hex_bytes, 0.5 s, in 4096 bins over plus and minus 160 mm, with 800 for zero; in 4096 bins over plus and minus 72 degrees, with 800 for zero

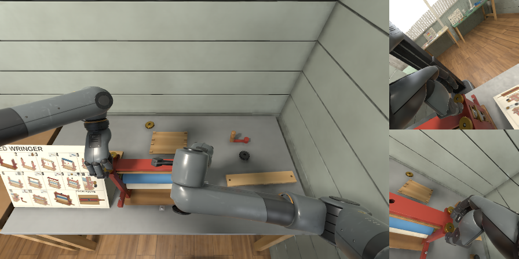R 8 550 298, 0 100 0, 31 0 95, 35, tips 17 21 123, 26 73 125, 6 73 125, -13 40 67. L -296 547 297, 0 100 1, -9 -1 100, 35, tips 17 -21 124, 26 -72 125, 6 -72 125, -13 -40 67. Base. Head 0 50. Camera 850, 0 77 64, 100 0 0

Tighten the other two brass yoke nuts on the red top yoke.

7FF7FC83E7FF7FD5C2A0C8008008008008008008008008008008008007FB8008257FD801650A36800800800800800800800800800800800800800800800800800
